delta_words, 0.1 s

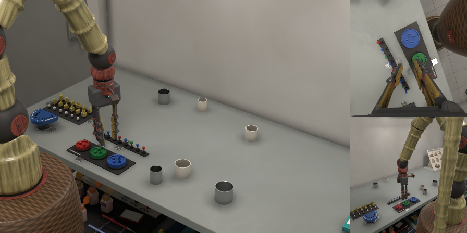R -216 998 1599, 0 100 -2, -86 -1 -51, 37. Base. Camera 1063, 0 50 86, 100 0 0

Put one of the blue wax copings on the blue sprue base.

R left 23 down 1 away 51 ccw 5 close 20 B500500500
